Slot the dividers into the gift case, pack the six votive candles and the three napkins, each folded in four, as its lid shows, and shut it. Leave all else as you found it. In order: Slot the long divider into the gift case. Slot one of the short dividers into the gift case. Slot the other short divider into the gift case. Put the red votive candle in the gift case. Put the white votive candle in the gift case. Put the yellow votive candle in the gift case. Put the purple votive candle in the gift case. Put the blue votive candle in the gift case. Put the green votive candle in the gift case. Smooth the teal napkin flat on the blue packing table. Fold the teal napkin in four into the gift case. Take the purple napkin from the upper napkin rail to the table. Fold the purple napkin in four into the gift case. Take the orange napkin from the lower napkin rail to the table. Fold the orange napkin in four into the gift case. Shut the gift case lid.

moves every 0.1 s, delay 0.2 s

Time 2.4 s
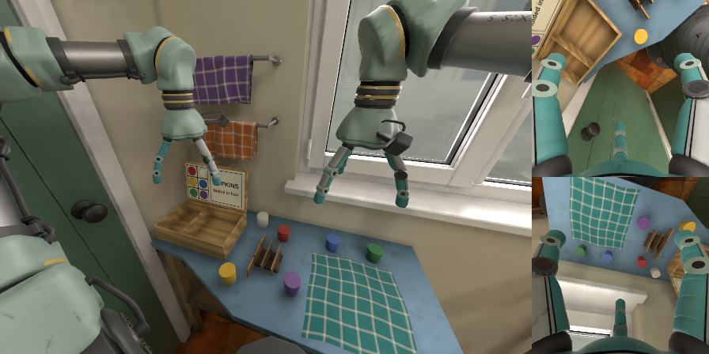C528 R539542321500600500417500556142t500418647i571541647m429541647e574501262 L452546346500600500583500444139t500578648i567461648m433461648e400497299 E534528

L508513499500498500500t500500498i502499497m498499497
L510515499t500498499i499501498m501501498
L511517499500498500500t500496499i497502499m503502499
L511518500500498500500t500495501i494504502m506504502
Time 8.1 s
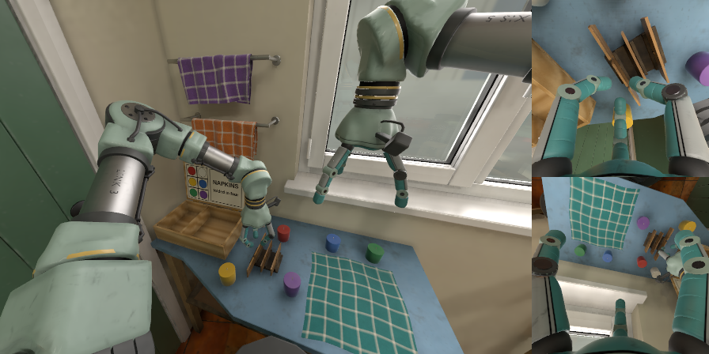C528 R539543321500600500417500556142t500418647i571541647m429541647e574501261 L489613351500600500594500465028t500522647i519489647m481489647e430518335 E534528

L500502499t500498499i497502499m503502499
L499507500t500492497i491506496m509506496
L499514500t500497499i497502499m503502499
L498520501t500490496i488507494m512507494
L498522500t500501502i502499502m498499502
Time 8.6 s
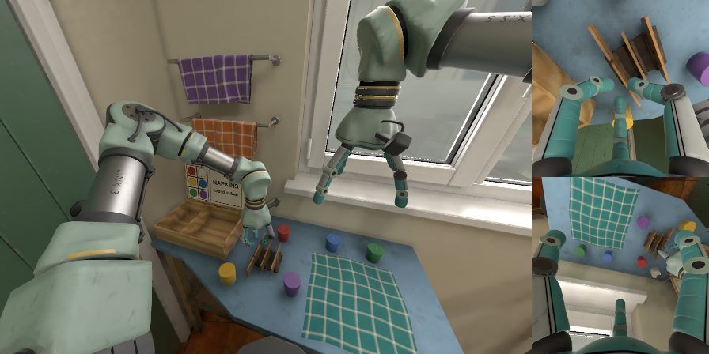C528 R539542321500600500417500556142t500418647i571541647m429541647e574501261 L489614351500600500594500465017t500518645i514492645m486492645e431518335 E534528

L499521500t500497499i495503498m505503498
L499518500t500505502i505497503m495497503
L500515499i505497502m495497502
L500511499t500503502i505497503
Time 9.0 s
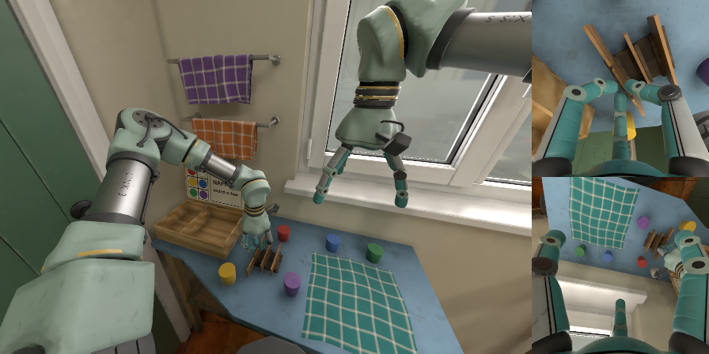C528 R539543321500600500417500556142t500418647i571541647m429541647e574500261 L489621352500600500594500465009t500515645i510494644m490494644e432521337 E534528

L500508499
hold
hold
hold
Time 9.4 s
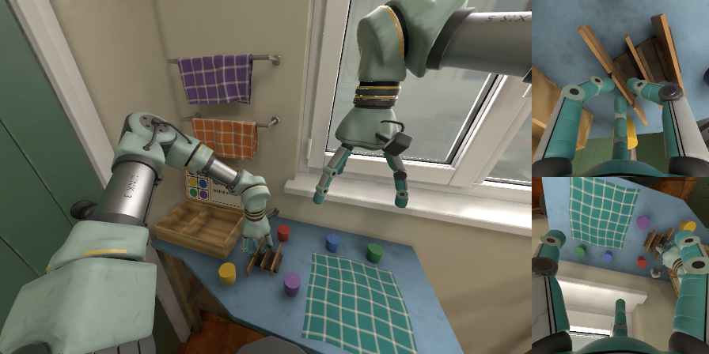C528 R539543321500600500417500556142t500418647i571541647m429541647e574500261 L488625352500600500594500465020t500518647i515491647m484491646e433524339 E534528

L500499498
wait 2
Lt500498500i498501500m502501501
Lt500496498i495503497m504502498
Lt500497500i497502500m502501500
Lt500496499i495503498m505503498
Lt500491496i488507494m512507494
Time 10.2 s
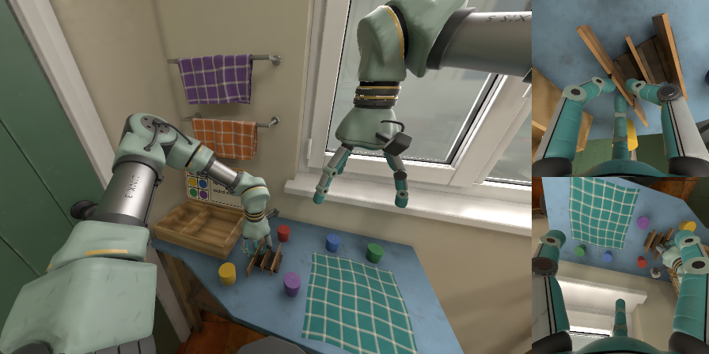C528 R539542321500600500417500556142t500418647i571541647m429541647e574501261 L488625352500600500594500465013t500515646i512493645m487492645e433524339 E534528

Lt500499499i498501499m502501499
Lt500493497i492505496m507504496
Lt500486492i486509490m513508491
Lt500479487i478514482m521513483
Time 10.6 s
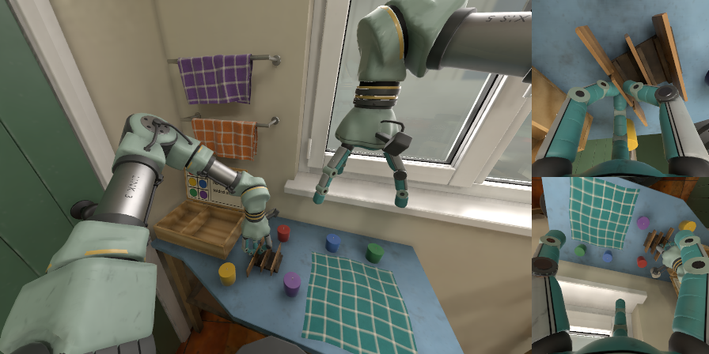C528 R539543321500600500417500556142t500418647i571541647m429541647e574501261 L488625352500600500594500465005t500513645i507495644m492495643e433524339 E534528

Lt500477485i477516479m524514479
Li475516478m524515480
L501498498m524515480
hold
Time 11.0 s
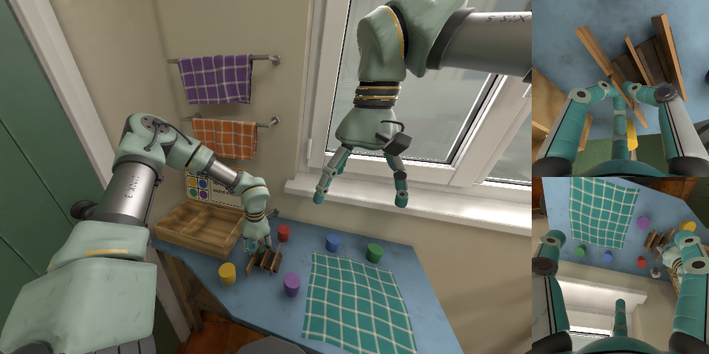C528 R539543321500600500417500556142t500418647i571541647m429541647e574501261 L488625352500600500594500465000t500510644i505496643m495496642e433524339 E534528

Lm523515479
Li475516477
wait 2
L500497499
L500496499
L500493499
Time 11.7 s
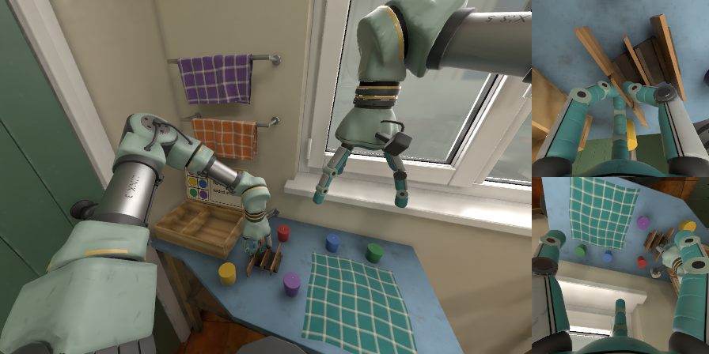C528 R539543321500600500417500556142t500418647i571541647m429541647e574501261 L489625352500600500594500465000t500510644i505496643m495496642e433524339 E534528

L500489499
L500484499
L499478499
L498471499
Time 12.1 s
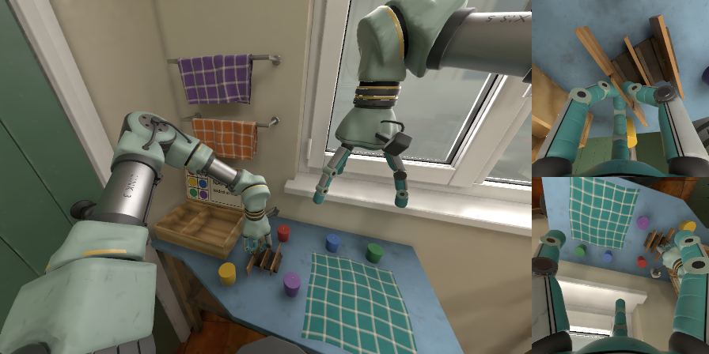C528 R539543321500600500417500556142t500418647i571541647m429541647e574500261 L489623352500600500594500465000t500510644i505496643m495496642e433523338 E534528

L497465500e491486491
L492463503e485486489
L485464507e482489489
L475471512500499501500e476493488
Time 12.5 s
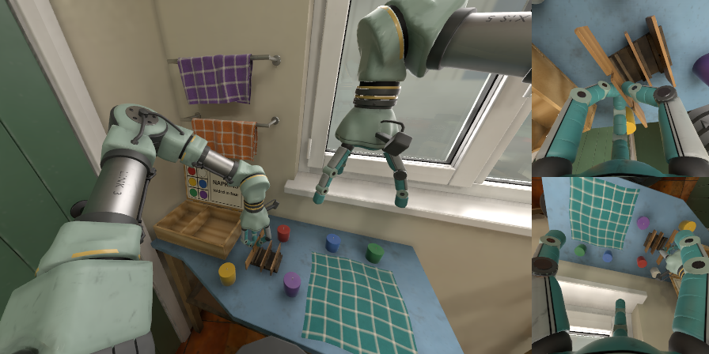C528 R539543321500600500417500556142t500418647i571541647m429541647e573501261 L488614352500600500594500465000t500510644i505496643m495496642e429518335 E534528

L465478516
L455487521
L447493524
L443497526
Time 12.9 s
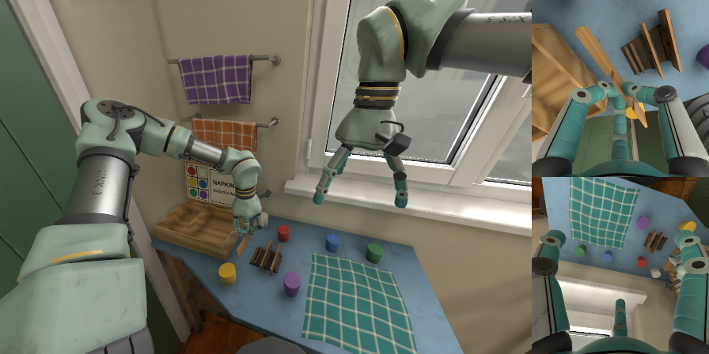C528 R539543321500600500417500556142t500418647i571541647m429541647e574501261 L480607356500600500594500466000t500510644i505496643m495496642e423516332 E534528

L441498527
L440498527
L440498527e469517488
L440499527501499501500
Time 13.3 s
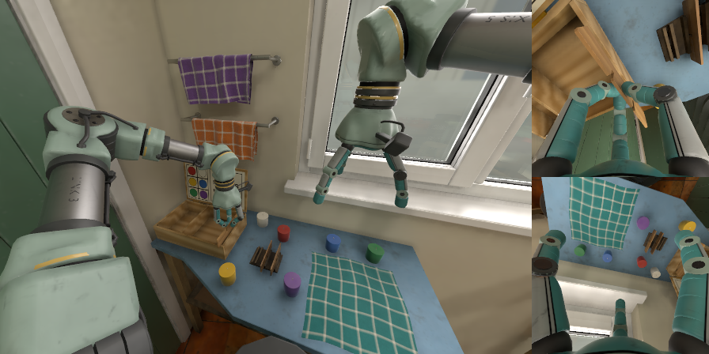C528 R539543321500600500417500556142t500418647i571541647m429541647e574501261 L461606366500600500594500466000t500510644i505496643m495496642e408520326 E534528

L440499527
L440499527
L441498528500499500500
L442498527
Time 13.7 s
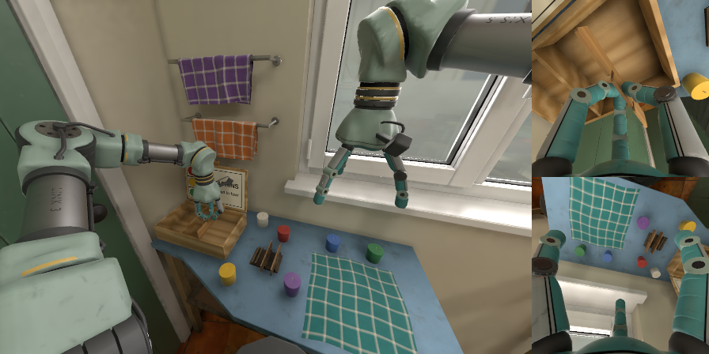C528 R539543321500600500417500556142t500418647i571541647m429541647e574501261 L445606374500600500594500467000t500510644i505496643m495496642e401524323 E534528

L443499526
L447501524
L452503522
L461505517
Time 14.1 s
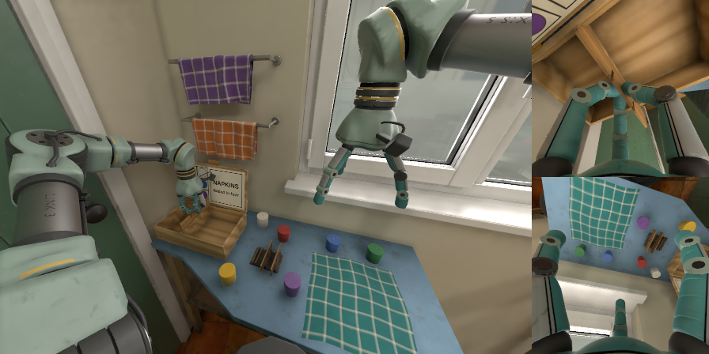C528 R539543321500600500417500556142t500418647i571541647m429541647e574501261 L425606384501600500595499468000t500510644i505496643m495496642e397529321 E534528

L471505513
L480505509
L488503505
L493501502501500501500
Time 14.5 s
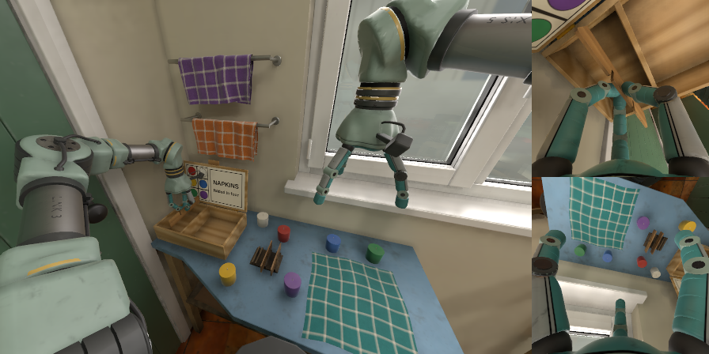C528 R540543321500600500417500556142t500418647i571541647m429541647e574501261 L414608389500600500595500468000t500510644i505496643m495496642e397531322 E534528

hold
hold
hold
hold
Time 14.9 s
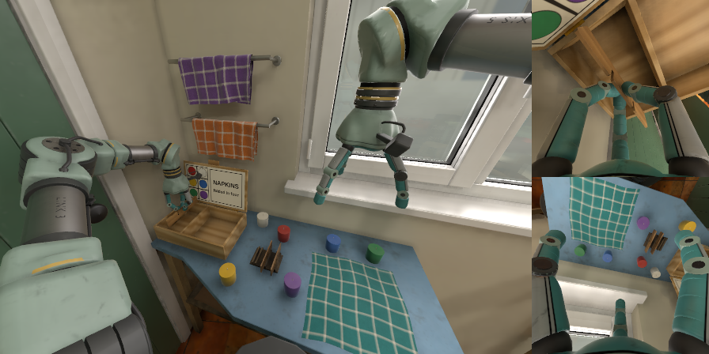C528 R540543321500600500417500556142t500418647i571541647m429541647e574501261 L412609390500600500595500468000t500510644i505496643m495496642e397532323 E534528

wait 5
L500498497
L499499497499500500500
L498500497
hold
L498501498499500500500
L499502497
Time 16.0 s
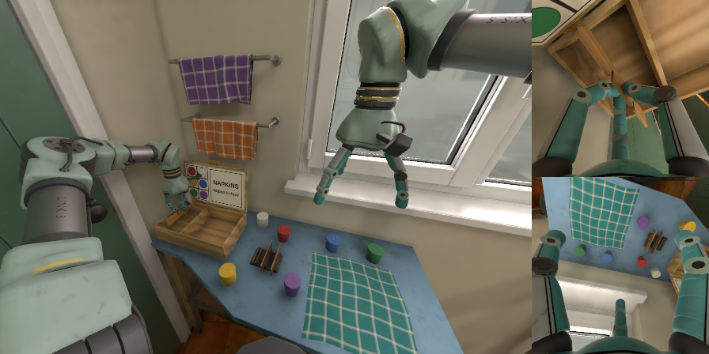C528 R540543321500600500417500556142t500418647i571541647m429541647e574501261 L412610390500600499595500468000t500510644i505496643m495496642e398532323 E534528

L499504497
L500504498
L500505498
L500504498
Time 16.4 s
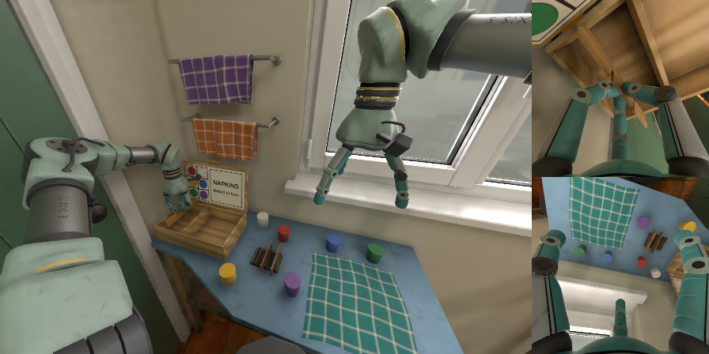C528 R540543321500600500417500556142t500418647i571541647m429541647e574501261 L411611390500600499595500468000t500510644i505496643m495496642e398533323 E534528

hold
L500501498
hold
hold
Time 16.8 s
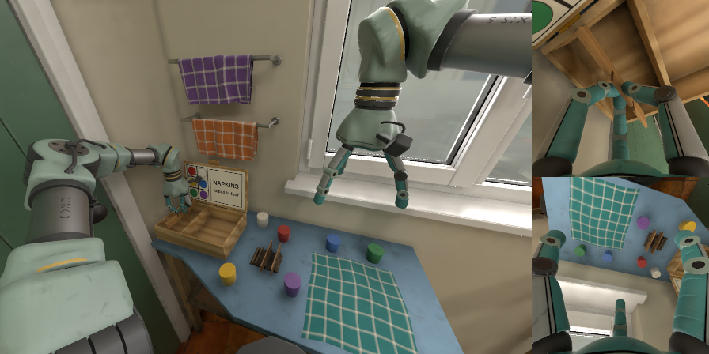C528 R540543321500600500417500556142t500418647i571541647m429541647e574501261 L411613390500600499595500468000t500510644i505496643m495496642e398533324 E534528

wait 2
L500500498
L500502497
L500507497
L500510498
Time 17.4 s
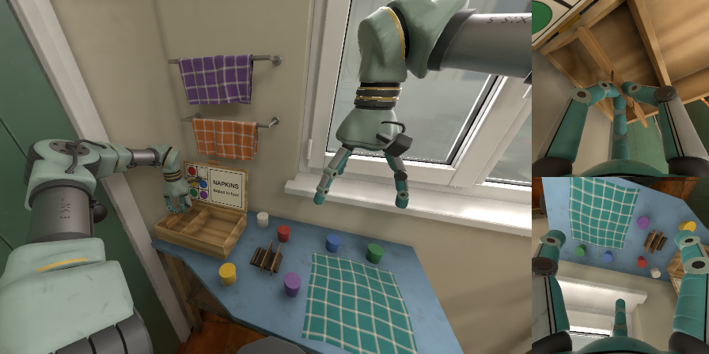C528 R540543321500600500417500556142t500418647i571541647m429541647e574501261 L411613390500600499595500467000t500510644i505496643m495496642e398534324 E534528

L500514498
L500516498
L500517498
L500516498
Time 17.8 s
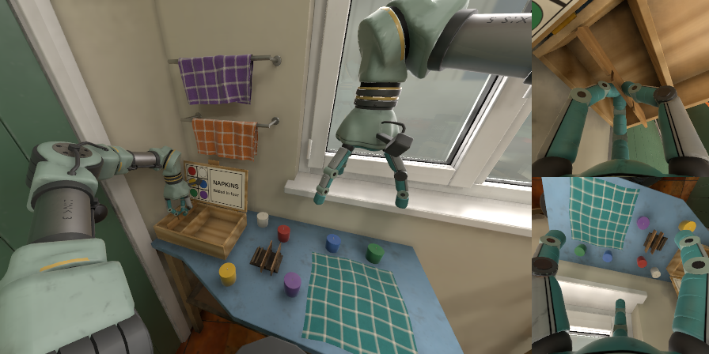C528 R540543321500600500417500556142t500418647i571541647m429541647e574501261 L411616390500600499595500467000t500510644i505496643m495496642e398535324 E534528

L500513498500500499500
L500510498
L500507498
L500505498
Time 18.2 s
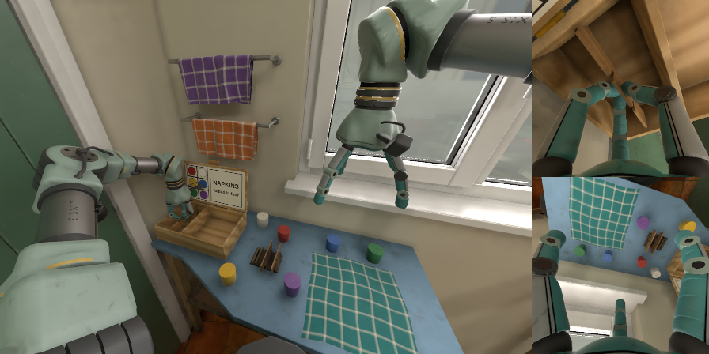C528 R540543321500600500417500556142t500418647i571541647m429541647e574501261 L411622390500600498595500468000t500510644i505496643m495496642e399538326 E534528

L501504498e501507502
L501503498
L501502498
L500501498
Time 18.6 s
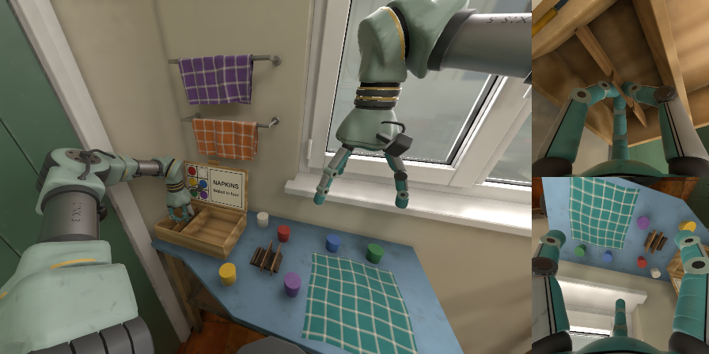C528 R540543321500600500417500556142t500418647i571541647m429541647e574501261 L411625390500600498595499468000t500510644i505496643m495496642e398539326 E534528

hold
hold
hold
hold
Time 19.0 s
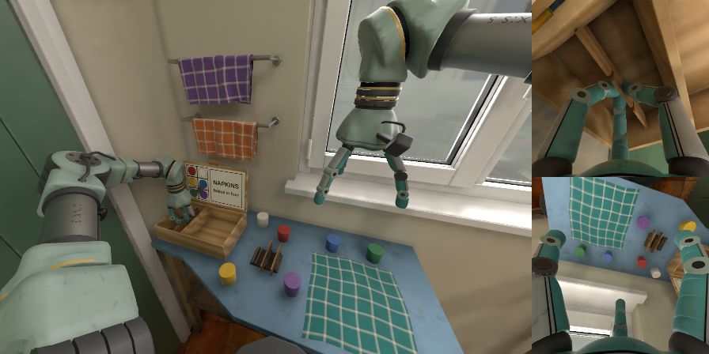C528 R540543321500600500417500556142t500418647i571541647m429541647e574501261 L411626390500600498595499468000t500510644i505496643m495496642e398540326 E534528

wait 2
L500498498i476515478m523514480
Lt500479487i477515480m522514482
Lt500482489i479513483m519512484
L500498498t500485491i483511487m516510488
Lt500489494i488508491m511507492
Lt500496498i496503497m504503497
Lt500501500i501500500m499500500
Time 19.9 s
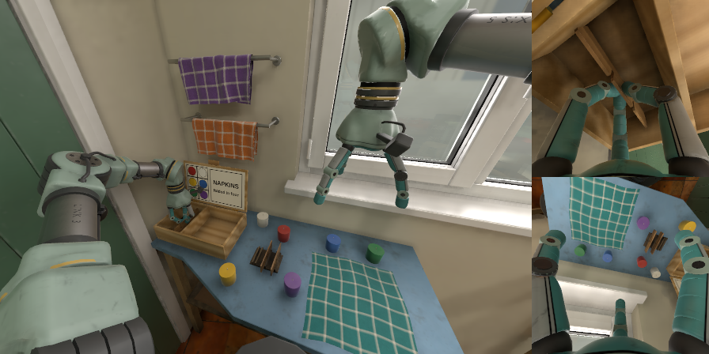C528 R540543321500600500417500556142t500418647i571541647m429541647e574501261 L411626390500600498595499468000t500510644i505496643m495496642e398540326 E534528

Lt500501500i501499500m499500500
Li499500500m501500500
Lt500500499i500500499m500500499
Lt500501499i501500499m499500499
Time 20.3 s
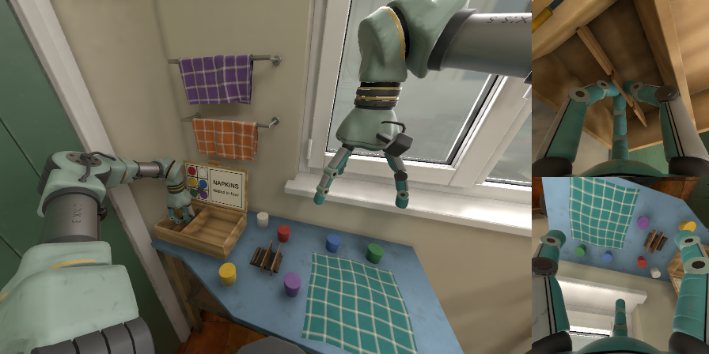C528 R540543321500600500417500556142t500418647i571541647m429541647e574501261 L411626390500600498595499468004t500513645i507494644m493495643e398540326 E534528

hold
Lt500502499i501499500m499499500
Lt500501500
Li503498501m498499501
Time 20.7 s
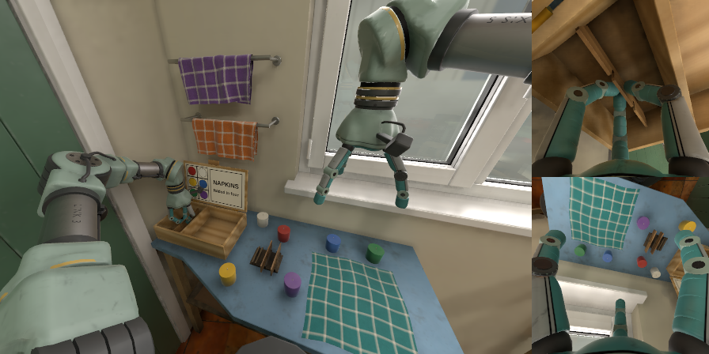C528 R540543321500600500417500556142t500418647i571541647m429541647e574501261 L411626390500600498595499468006t500514644i508494643m492494642e398540326 E534528

Lt500502502i505498502m495498502
Lt500503502i506498503m494498503
Lt500503502i505498502m494498503
Lt500502501i504499501
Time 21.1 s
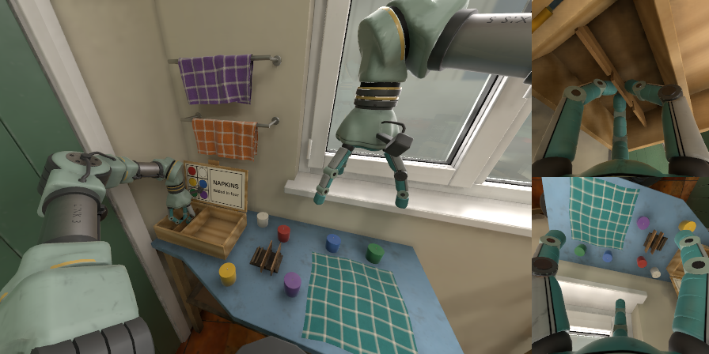C528 R540543321500600500417500556142t500418647i571541647m429541647e574501261 L411626390500600498595499468012t500516645i511492644m489493644e398540326 E534528

Li503499501
Lt500501500
Lm499499500
hold
L500497498
L499496498
L499494498
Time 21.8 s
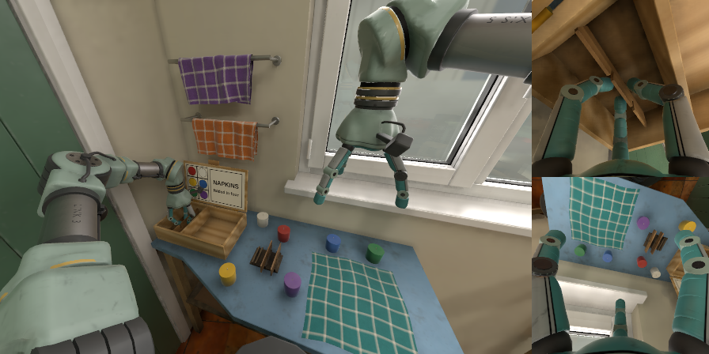C528 R540543321500600500417500556142t500418647i571541647m429541647e574501261 L411626390500600498595499468021t500519646i516491647m484491646e398540326 E534528

L499492498
L500489498
L500486498
L501482497
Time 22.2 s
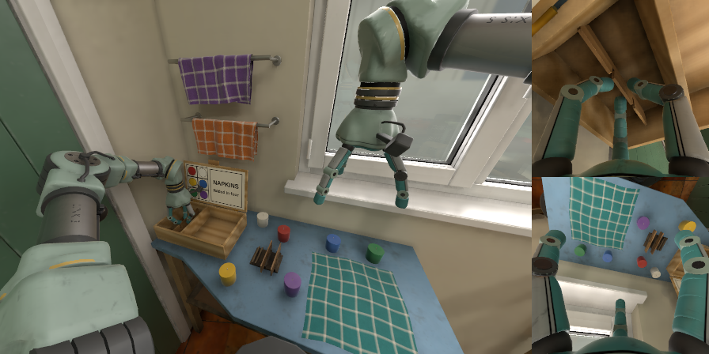C528 R540543321500600500417500556142t500418647i571541647m429541647e574501261 L411624390500600498595499468022t500519646i516491647m484490646e398540326 E534528

L501475497
L502470496
L503469496
L503472496
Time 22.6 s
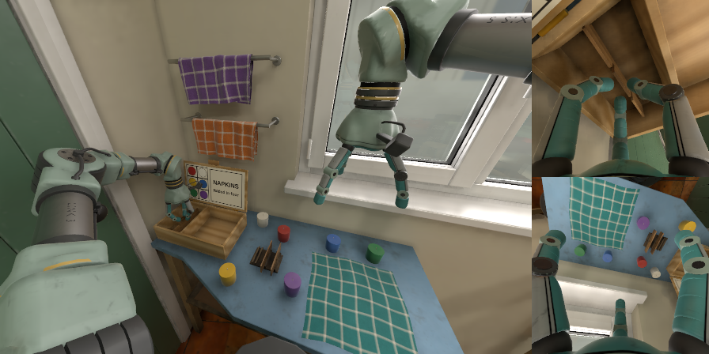C528 R540543321500600500417500556142t500418647i571541647m429541647e574501261 L411620390500600498595499468022t500519646i516491647m484490646e398538325 E534528

L502481496
L501489497
hold
hold
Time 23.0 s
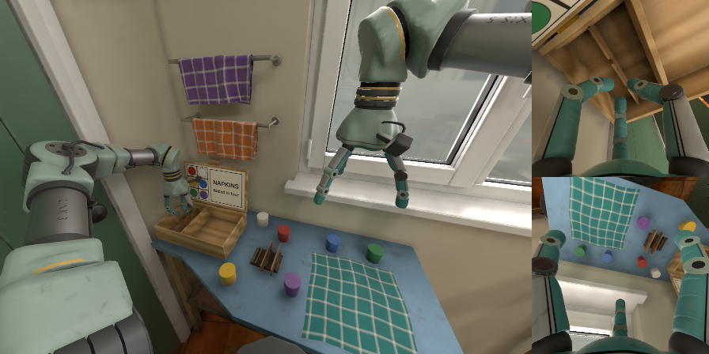C528 R540543321500600500417500556142t500418647i571541647m429541647e574501261 L412612389500600499595499468022t500519646i516491647m484490646e397534323 E534528

hold
L502497497500498500500
L505497496500495500500
L509497494500490501500
L513496492500486501500
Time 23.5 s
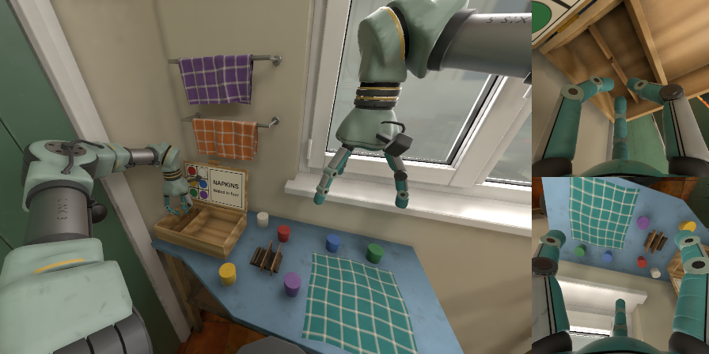C528 R540543321500600500417500556142t500418647i571541647m429541647e574501261 L412611389500600498595499469022t500519646i516491647m484490646e397533323 E534528

L517496490500482501500
L520495488501479500500i499500500
L522495487501476500500i499500500
L523494487501475500500i500501500
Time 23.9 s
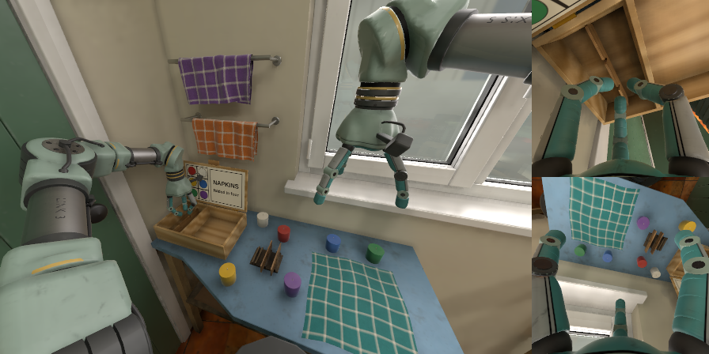C528 R540543321500600500417500556142t500418647i571541647m429541647e574501261 L417611387500600498599500486022t500519646i516491647m484490646e397532323 E534528

L524495486500475500500i501500500
L524495487500475500500e502498501
L524495486500475500500
L524495487500475500500
